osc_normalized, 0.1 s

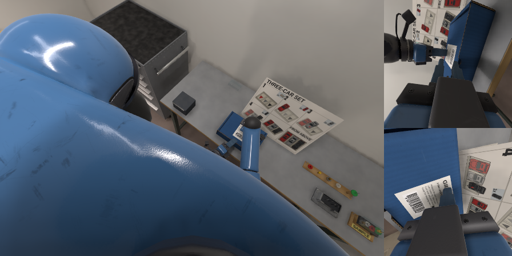R 552 -13 81, 42 0 -91, 91 1 42, 0. L 410 -3 92, 96 -24 -17, -18 0 -98, 22. Base. Camera 75 36 887, 29 24 -93, 63 -77 0

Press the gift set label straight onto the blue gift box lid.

[-0.065, 0.000, 0.004, 0.000, 0.000, 0.000, 1.00, -0.015, 0.000, 0.001, 0.000, 0.000, 0.000, 0.49, 0.000, 0.000, 0.000]
